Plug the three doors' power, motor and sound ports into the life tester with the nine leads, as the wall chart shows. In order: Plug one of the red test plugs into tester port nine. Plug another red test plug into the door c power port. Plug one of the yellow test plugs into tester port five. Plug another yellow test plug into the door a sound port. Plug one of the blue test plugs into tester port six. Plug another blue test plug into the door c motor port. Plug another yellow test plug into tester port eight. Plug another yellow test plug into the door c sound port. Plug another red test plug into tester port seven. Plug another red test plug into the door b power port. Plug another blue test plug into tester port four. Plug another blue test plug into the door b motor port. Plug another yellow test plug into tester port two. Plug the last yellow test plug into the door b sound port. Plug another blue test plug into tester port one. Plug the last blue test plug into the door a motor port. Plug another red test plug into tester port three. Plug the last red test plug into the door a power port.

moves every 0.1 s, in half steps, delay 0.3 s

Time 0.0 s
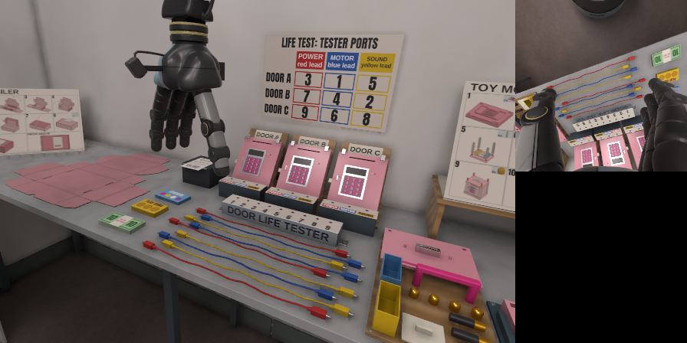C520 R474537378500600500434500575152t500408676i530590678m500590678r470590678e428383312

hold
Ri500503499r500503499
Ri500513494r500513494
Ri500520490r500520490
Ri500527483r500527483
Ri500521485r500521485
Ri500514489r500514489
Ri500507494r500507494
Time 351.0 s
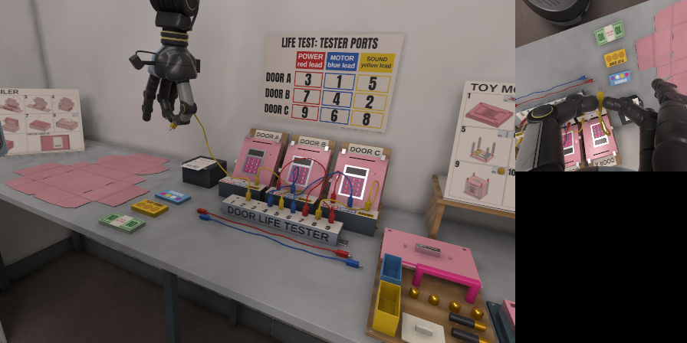C520 R453533433496600507427492568005t500484657i530595676m500512660r470595676e439383345

R538476537516468488500
R538478537517468490500
R541482537520468493500
R544486535520468493500
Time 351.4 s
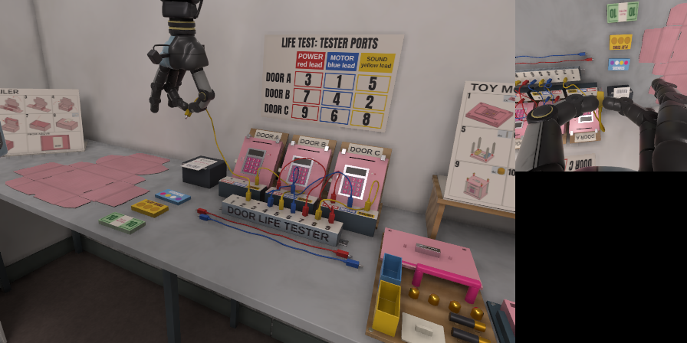C520 R460527441502598519412493547005t500484657i530595676m500512660r470595676e442382343

R545492536520468493500
R543496537521468494500
R546500538520466497500
R546506538522466499500e595538486
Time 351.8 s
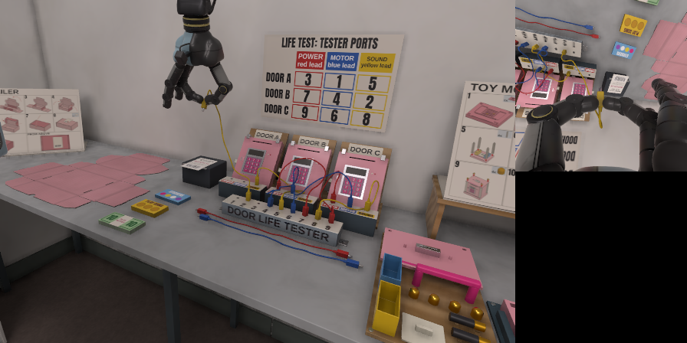C520 R469524450502595532403494523005t500484657i530595676m500512660r470595676e452383340

R542516539520468500500
R533526537521468501500
R530534533522466503500
R527540525521468504500
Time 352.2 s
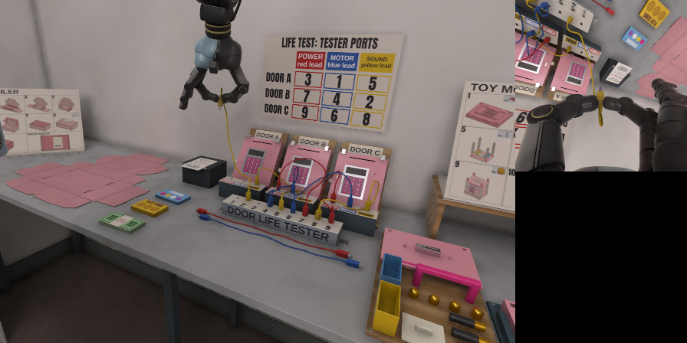C520 R479525458495589544400495498005t500484657i530595676m500512660r470595676e471391337

R519546521519470505500
R510548517519470505500
R508550511518472507500
R506550508516474508500
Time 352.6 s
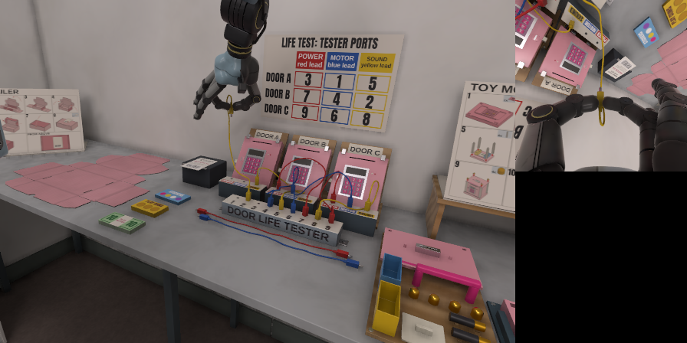C520 R484532465482583553404496474005t500484657i530595676m500512660r470595676e495408334

R502552506516474508500
R504556505516474508500
R504566502513478508500
R502576503510482507500
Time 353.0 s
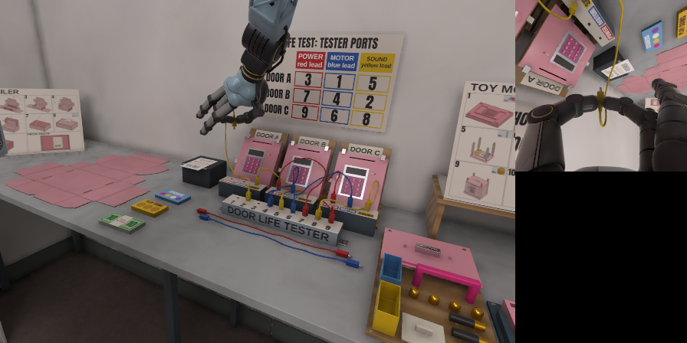C520 R485542468467575557411497454005t500484657i530595676m500512660r470595676e514431329

R501586504506488505500e538626497
R501592502505494504500e531624491
R500590500e519602495
R500578500e506570505
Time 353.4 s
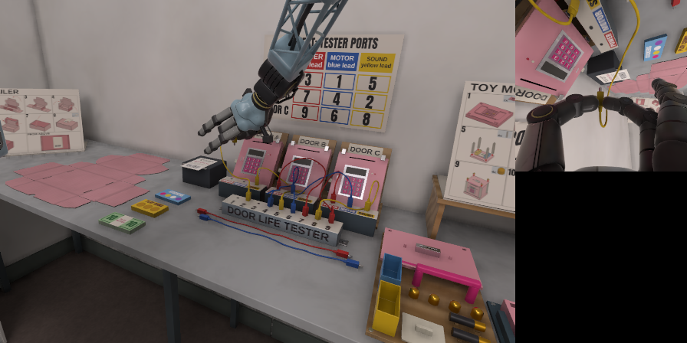C520 R486557468455569557420497440005t500484657i530595676m500512660r470595676e525458326

R499556498500500500500t500516490m500477486
R500534500t500514491i500499500m500479488r500499500
R502516499t500512493m500483491r500498500
Rt500509495i500497501m500488494r500497501
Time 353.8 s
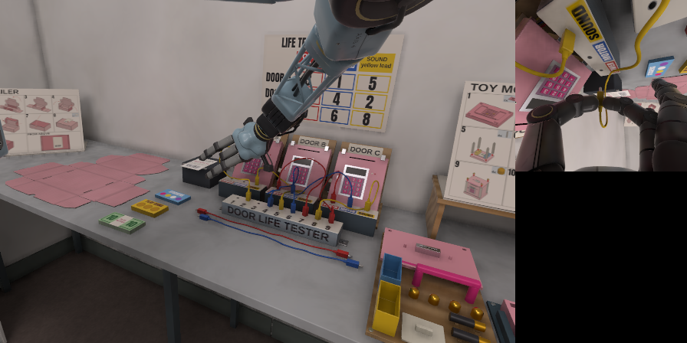C520 R486575469453567557421497439005t500484657i530595676m500512660r470595676e528475326

R500500500t500507495i500499500m500490495r500499501
hold
Ri500501500r500501500
hold
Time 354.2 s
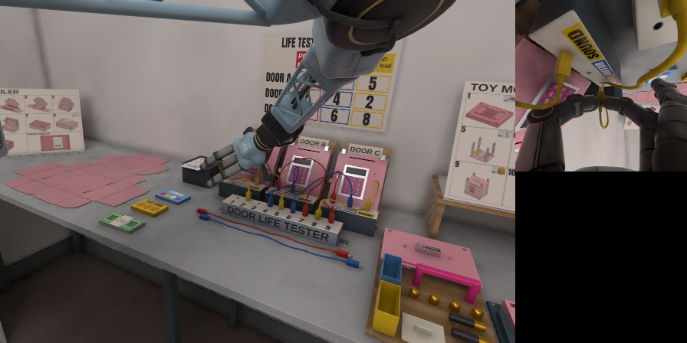C520 R486579469453567557421497439005t500484657i530593677m500512660r470593677e527477327

hold
R498502504
R496506508
R496510508499500498500
